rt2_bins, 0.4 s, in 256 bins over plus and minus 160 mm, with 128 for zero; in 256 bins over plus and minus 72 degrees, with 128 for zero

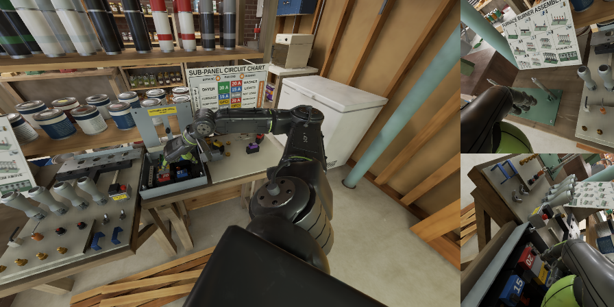R 434 -351 946, 24 -21 -95, 67 74 1, 72, tips 15 -12 123, 15 106 123, 6 44 74, -10 40 66, -22 39 59. L 574 137 1146, 0 0 -100, -100 0 0, 96, tips 15 12 123, 21 -106 124, 4 -106 125, -13 -107 122, -28 -104 102. Base. Head -61 40. Camera 63 -76 1356, 37 -67 -64, -88 -48 0

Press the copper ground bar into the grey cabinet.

0 123 107 128 130 128 119 116 128 138 130 128 114 129 128 128 128 128 128 128 128 128 128 128 128 128 128 128 128 0 128 128 128 128 128 128 128 128 128 128 128 128 128 128 128 128 128 128 128 128
